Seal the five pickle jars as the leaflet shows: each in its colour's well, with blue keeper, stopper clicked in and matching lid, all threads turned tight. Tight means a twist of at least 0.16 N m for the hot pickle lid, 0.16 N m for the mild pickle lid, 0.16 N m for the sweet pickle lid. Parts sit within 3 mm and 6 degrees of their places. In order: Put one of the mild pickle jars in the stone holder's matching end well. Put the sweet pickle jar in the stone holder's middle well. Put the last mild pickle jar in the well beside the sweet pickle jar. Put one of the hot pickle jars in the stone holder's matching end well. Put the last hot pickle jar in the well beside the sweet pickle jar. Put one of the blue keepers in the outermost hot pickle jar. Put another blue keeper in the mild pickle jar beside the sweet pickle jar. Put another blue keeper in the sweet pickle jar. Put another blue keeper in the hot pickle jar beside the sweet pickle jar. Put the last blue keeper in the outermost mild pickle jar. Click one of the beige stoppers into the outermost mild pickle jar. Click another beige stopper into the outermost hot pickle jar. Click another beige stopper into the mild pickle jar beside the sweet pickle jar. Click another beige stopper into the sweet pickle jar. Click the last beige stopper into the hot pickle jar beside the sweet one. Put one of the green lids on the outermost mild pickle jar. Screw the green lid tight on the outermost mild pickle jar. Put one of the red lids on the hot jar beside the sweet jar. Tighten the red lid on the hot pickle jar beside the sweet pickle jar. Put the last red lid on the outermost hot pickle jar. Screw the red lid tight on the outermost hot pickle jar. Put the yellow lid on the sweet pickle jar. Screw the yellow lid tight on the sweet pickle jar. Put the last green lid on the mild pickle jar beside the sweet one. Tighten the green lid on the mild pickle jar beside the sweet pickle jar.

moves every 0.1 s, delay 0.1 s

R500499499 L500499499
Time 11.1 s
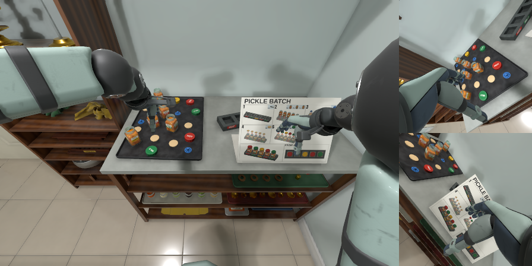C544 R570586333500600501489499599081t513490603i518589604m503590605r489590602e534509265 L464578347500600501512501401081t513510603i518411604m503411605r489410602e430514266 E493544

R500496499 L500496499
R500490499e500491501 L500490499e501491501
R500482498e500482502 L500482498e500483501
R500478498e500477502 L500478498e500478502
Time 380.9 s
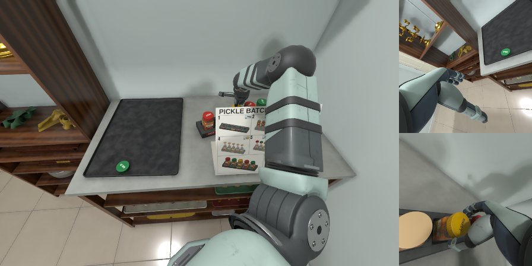C549 R551630412500600500530500595067t512500604i520578605m505579606r492534554e553539332 L405579259500600501563500422081t513510603i518411604m503411605r489410602e405527176 E461549

R500499498501451501500
R501499498501451501500
R501499498500451501500
R501499498500452500500
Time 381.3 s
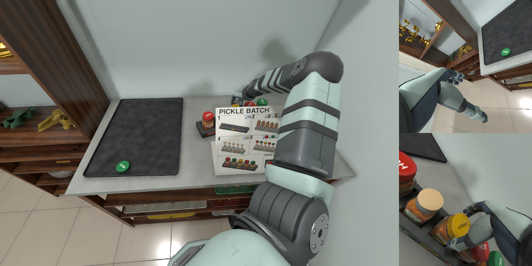C549 R551630411500600500462500593067t512499604i520579605m505579606r492534555e565542330 L405579259500600501563500422081t513510603i518411604m503411605r489410602e405527176 E461549

R500499498501458500500
R501500498501466501500
R501499498500480501500
hold
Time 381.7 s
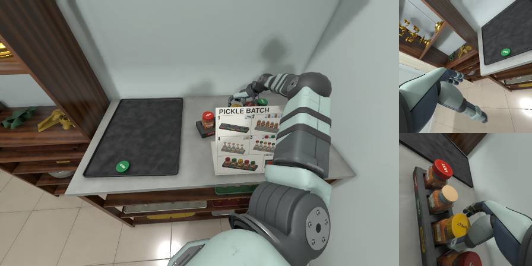C549 R551630411500600500416500554067t512499604i520579605m505579606r492534555e569556333 L405579259500600500563500422081t513510603i518411604m503411605r489410602e405527176 E461549

hold
hold
Rt500503500i500498500m500499500
Rt500506500i500495500m500495500
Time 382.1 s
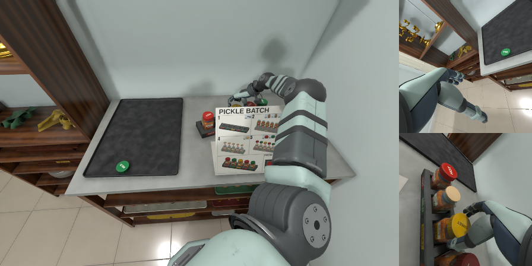C549 R551630411500600500413500549067t512499604i520579605m505579606r492534555e569559334 L405579259500600501563500422081t513510603i518411604m503411605r489410602e405528176 E461549

Rt500506500
Rt500506500i500495500m500495500
Rt500506500i500495500m500495500
Rt500505500i500495500m500495500
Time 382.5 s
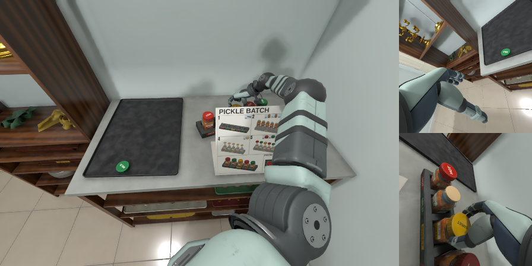C549 R551630411500600500413500549056t513505604i520573605m505574606r492534555e569559334 L405579259500600500563500422081t513510603i518411604m503411605r489410602e405527176 E461549

Rt500500501i500495500m500495500
Rt500504500i500499500m500498499
Rt501512499i500497500m500496499r500500498
Rt501520498i499494500m500494499
R500498498500502500500i499492500m500492499r500500497
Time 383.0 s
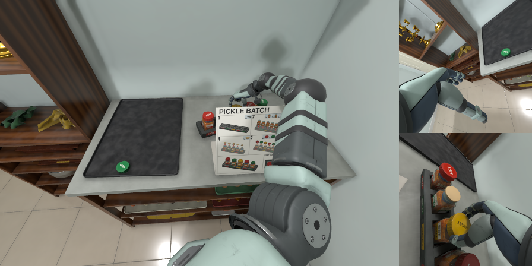C549 R551630411500600500413500549050t513508604i520570605m505571605r492534554e569559334 L405579259500600500563500422081t513510603i518411604m503411605r489410602e405527176 E461549

R499498499500513500500t501518497i499490499m500490498
R498498500500526500500t501518498r500500498
R498498500500538499500i499491499r500500498e495464490
R499498500500546499500r500500498
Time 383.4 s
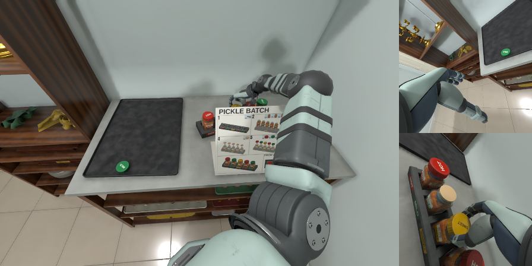C549 R551630411499600500428500569048t513509605i520569605m505570605r492534552e568553333 L405579259500600500563500422081t513510603i518411604m503411605r489410602e405527176 E461549

R500498500500550499500
R500498501500550499500t501519497r500500498
R500498501500550499500
R500498501500550499500
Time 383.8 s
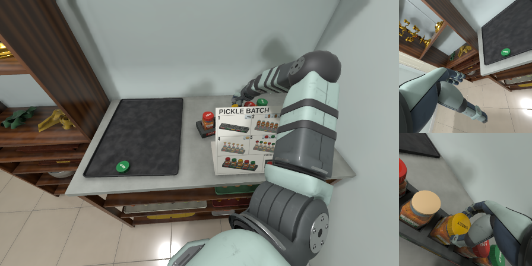C549 R551630412500600499490501600049t512508605i520569605m505570605r492534549e563541330 L405579259500600500563500422081t513510603i518411604m503411605r489410602e405527176 E461549

R501498501500551499500r500501498
R501498501500550500500
R502498501500551500500
R503498501500550499500
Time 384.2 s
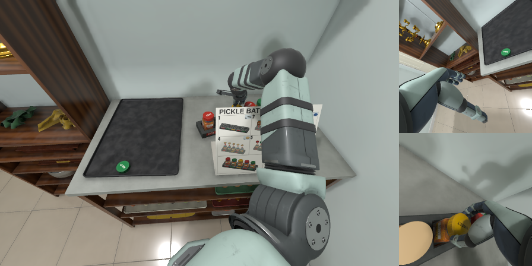C549 R551630412500600500558500582049t512508604i520569605m505570605r492535547e548541334 L405579259500600500563500422081t513510603i518411604m503411605r489410602e405527176 E461549

R503498500500545499500t502520498m500492499r499501500
R502499499500537500500
R501499499500522500500
hold
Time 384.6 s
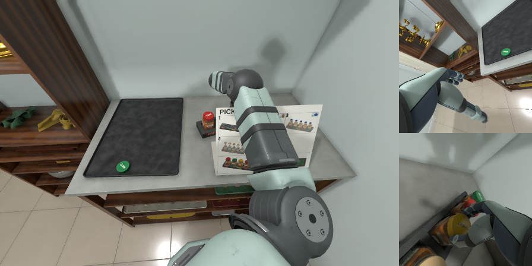C549 R552630413500600500593500536048t512508604i520568605m505570605r491536547e531555339 L405579259500600500563500422081t513510603i518411604m503411605r489410602e406527176 E461549

hold
hold
Rt502515499i499495500m500494499
Rt501505500i500498500m500498500
Rt500499500i500501500m500501500
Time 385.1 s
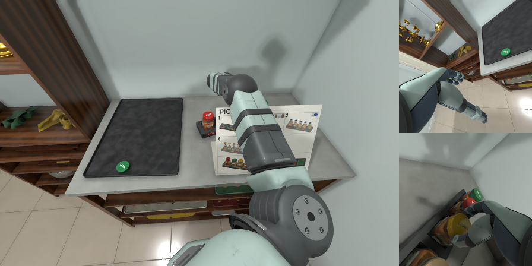C549 R551630413501600500594500534051t511506605i520569605m505571606r491536547e528559339 L405579259500600501563500422081t513510603i518411604m503411605r489410602e405527176 E461549

hold
Ri500501500m500501500
R501499498500498500500t501500500i500501500m500501500
R500498498500487500500t500498500i500503500m500503500
R499498498500473501500t501494500i500507500m500507500r500499502
R499498497500461501500t501493500i500508500r500499504
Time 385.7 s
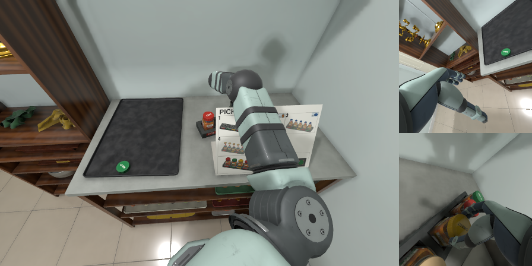C549 R552630413501600499589500545056t512504605i520572605m505573606r491536547e531556339 L405579259500600500563500422081t513510603i518411604m503411605r489410602e405527175 E461549

R499499496501454501500t501496500r501498505
R499499496501450501500r501499505
R499499497501449501500t500501500r500500504
R500500498500450500500r500500503
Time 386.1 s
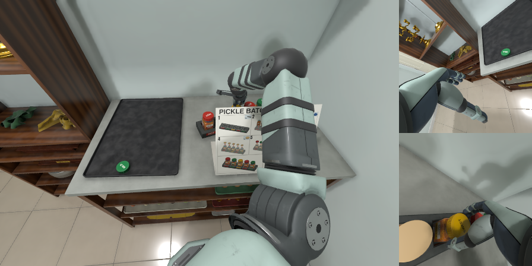C549 R551630412500600500543500591067t513499605i520578605m505578606r492534553e548541334 L405579259500600501563500422081t513510603i518411604m503411605r489410602e405527176 E461549

R501500498500449500500
R501499499501449501500
R502499499501449501500
R502499499500449501500
